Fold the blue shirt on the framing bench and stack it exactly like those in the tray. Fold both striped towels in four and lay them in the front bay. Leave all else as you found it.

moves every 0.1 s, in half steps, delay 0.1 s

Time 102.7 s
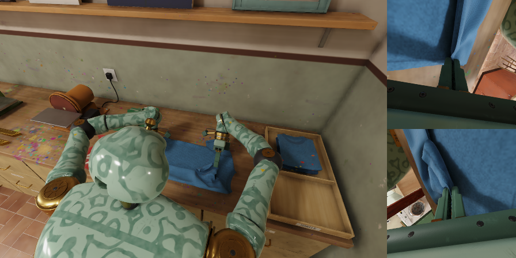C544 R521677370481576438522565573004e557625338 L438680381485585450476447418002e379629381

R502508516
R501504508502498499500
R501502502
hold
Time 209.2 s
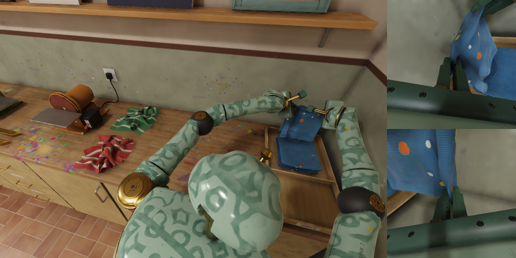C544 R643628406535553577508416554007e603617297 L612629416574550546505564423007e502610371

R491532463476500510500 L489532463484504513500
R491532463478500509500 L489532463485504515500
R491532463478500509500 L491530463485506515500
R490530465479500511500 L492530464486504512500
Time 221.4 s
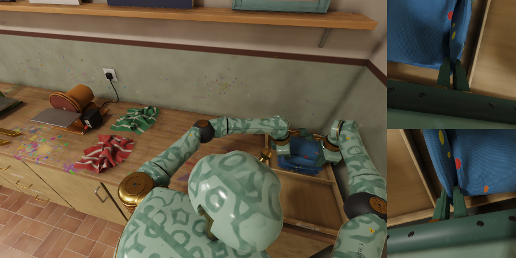C544 R633667365504600506527493596012e607619294 L602667375546589499476511403007e504621371

L497500499
R499498498
hold
L499498498
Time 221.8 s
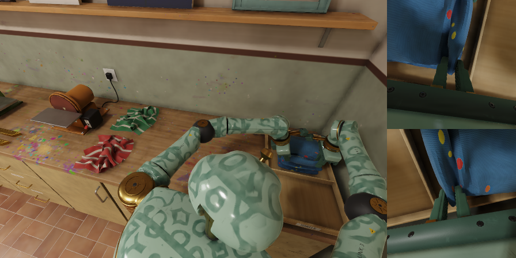C544 R633667365504600506527493596015e607619294 L602667375547589499477512403015e504621371

hold
hold
L499498498
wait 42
R499498498500500500507 L499498498500500500507
hold
hold
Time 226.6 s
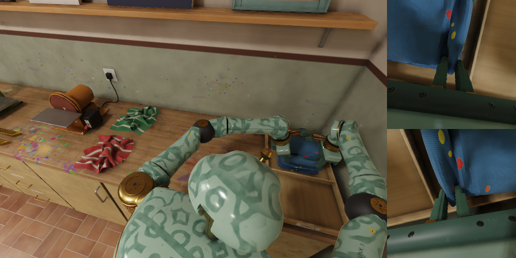C544 R633667365504600506527493596015e607619294 L602667375546589499476511403015e504621371

hold
R498498494496500502500 L498500494499502498500
R496498484492500501500 L494498485496502500500
R492498480488500503500 L491498478494502502500
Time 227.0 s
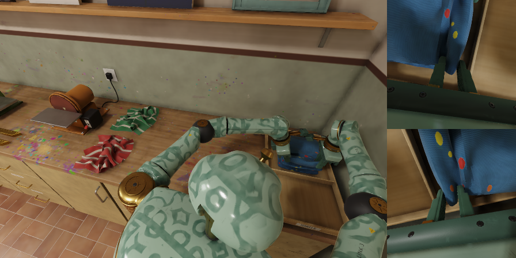C544 R633667364503600504527495596022e607619294 L602668374547588498476511404022e504621371

R492498475488500503500 L492498475493502503500
R492498475486500503503 L492498475493502503503
R492498475486500503500 L492498475493502503500
R491488482488500503500 L488488481494502502503
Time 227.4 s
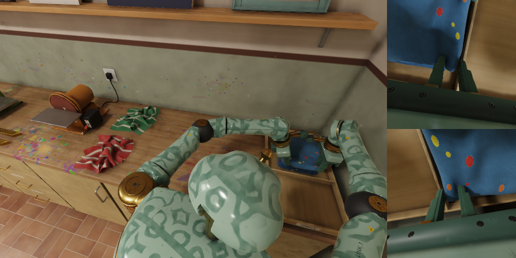C544 R632667360501600495527504596025e607618294 L600667369545589493475505403025e503621372

R491474489 L483474490
R490460496496500500505 L479462496500500500503e480472510
R490456496 L477458497500500500500e480468510
R483458507502500499512 L469460504501500502505
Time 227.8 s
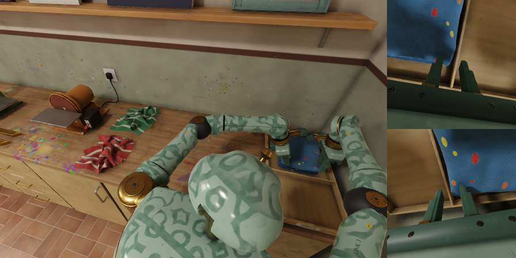C544 R630661358501600490527509596030e605615295 L597662367545589492474504403030e501618373

R473462524511500495500 L457466516503500503500
R462462539517500493511 L446470522503500503505
R458460545518500492500 L441474524503498503500
R458462545519500494512 L441472524506498504505
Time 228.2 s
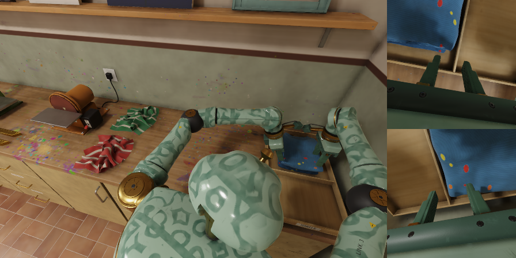C544 R624653363504600498527501596053e604611295 L588655371543590493474505403040e494613377

R460462545521500493500 L441474524506500504500
R461462542521498493512 L443474524504500505505
R459460543521498493500 L443472524504500505500
R457460544519500494511 L443472525506498504505
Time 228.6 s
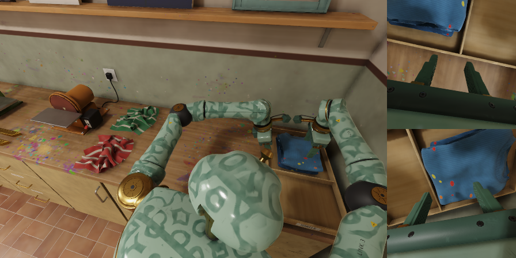C544 R616646373509599512526486596077e602608296 L576650376541591497475508404050e483609381

R460460545519500494500e481494512 L442472526506498504500
R460460545519500494512e479498513 L441474524504500505505
R459462543521500493500 L443474524504500505500
R468470533517500493500 L456478518504500505500
